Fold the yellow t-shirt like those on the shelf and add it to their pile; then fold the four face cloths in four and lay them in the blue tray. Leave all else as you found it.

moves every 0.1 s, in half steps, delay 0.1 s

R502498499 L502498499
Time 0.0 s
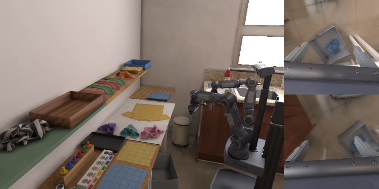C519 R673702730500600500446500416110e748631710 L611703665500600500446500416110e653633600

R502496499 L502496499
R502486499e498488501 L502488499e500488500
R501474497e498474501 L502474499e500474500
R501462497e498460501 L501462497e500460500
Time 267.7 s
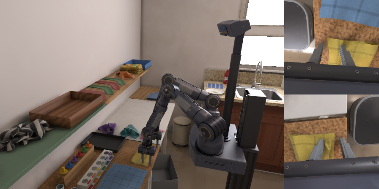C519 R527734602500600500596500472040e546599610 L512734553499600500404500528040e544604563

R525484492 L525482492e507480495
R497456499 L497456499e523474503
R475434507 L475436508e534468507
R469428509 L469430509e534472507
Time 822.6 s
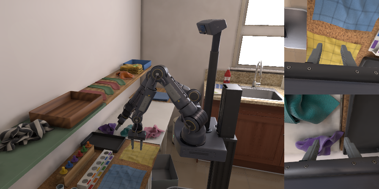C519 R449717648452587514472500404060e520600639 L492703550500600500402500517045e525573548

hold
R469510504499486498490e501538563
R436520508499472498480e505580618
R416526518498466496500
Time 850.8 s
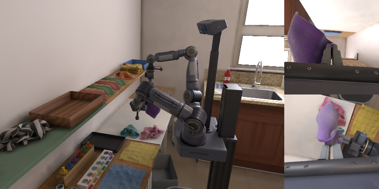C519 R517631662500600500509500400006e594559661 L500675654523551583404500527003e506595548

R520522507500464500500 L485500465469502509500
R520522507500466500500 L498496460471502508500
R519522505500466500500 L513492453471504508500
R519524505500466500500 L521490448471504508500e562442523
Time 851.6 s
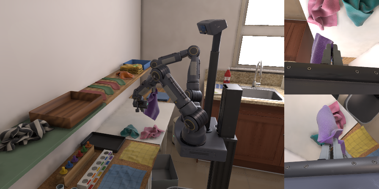C519 R524642665500600500558500418006e598557657 L503672635517584552405500531003e529573557

R520524507500464500500 L531482465470504511500
R520524507500464500500 L534480468470504511500
R519522505500466500500 L532480469472504510500
R519522505502466499500 L532480469472504510500
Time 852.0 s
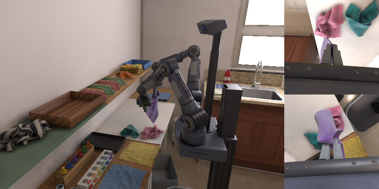C519 R528647667500600500574500433006e599557656 L509669630512593535406500533003e543567561

R519522505502466499500 L533478471470504511500
R520524507501464502500 L528476479470504511500
R520522507500466500500 L519474490472502510500
R520524507500466500500 L516474496472502510500
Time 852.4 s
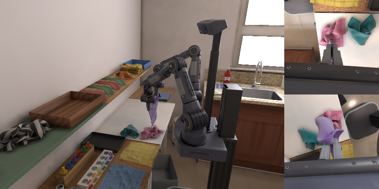C519 R532653669500600500590500456006e599556655 L515663625505599513406500535003e554565566

R519524505500466500500 L514472498471504513500e549510538
R519524505500466500500 L516474496471504513500e545514539
R519520505500466500500 L516474496472504512500
R512512502500478500500 L509482496483502507500
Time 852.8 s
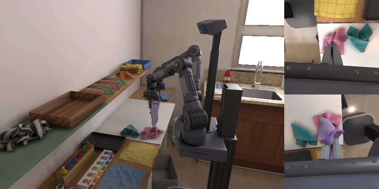C519 R535657670500600500597500475006e599556655 L517659625497600495407499537003e563567573

R506504499
hold
hold
hold
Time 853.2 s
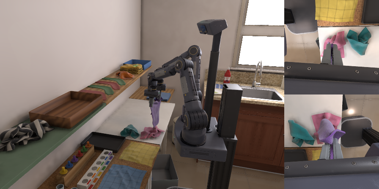C519 R536658670500600500598500479006e599556655 L517658625496600492407499537003e564567574

hold
hold
B497497502
B491491506
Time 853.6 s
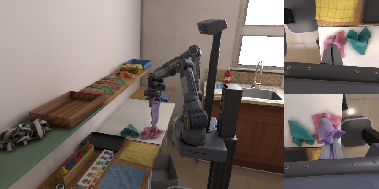C519 R536658670500600500598500479006e600556655 L517658625496600492407499537003e564567574

B483483511
B477475516
B471469520
B465463524
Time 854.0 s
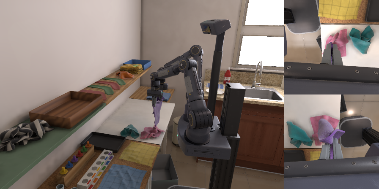C519 R542658675500600500599500483006e606556662 L526658629497600492406499534003e575567580

B460458527
B457453530
B454451532
B452449533
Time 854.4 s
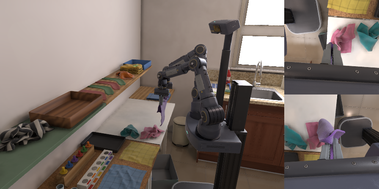C519 R555658687500600500600500493006e619556678 L543658640497600492403499525003e594567593

B450446534
L504498498500500500500 B450446534
B451447533
B453449533
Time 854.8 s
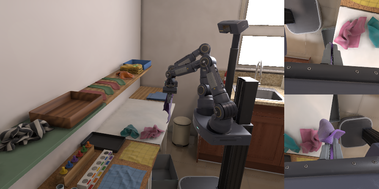C519 R567658699500600500600500501006e632556698 L559658651498600491401500517003e615567610

B455451531
B459455529
B463460526
B467465523
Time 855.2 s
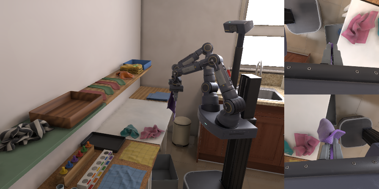C519 R576658711500600500600500510006e641556715 L572658662499600491400500508003e632567627

B473472518
B479478514
B486486509
B493493504
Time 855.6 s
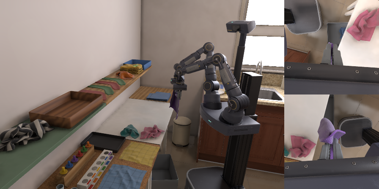C519 R581658718500600500599500514006e646556725 L579658669499600491400499504003e641567636

hold
hold
hold
hold
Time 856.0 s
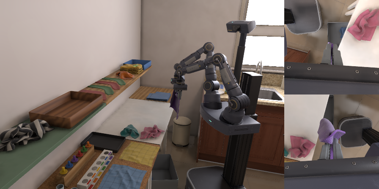C519 R581658718500600500599500514006e646556725 L579658669499600491400500504003e641567637

hold
hold
hold
hold
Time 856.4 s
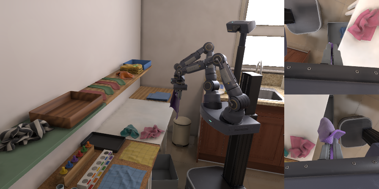C519 R581658718500600500599500514006e646556725 L579658669499600491400500504003e641567637

B499497502
B498489508
B496476516
B495464524
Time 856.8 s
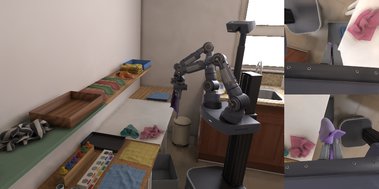C519 R580658719500600500599500516006e645556729 L579658671499600492400500502003e641567640

B493453531
B492445537
B491439541
B490435544
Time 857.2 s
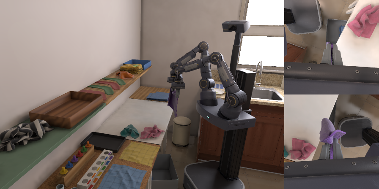C519 R571658733500600500596500527006e636556747 L576658685500600491400500490003e641567658

B490431547
B490431547
B491432546
B491437543
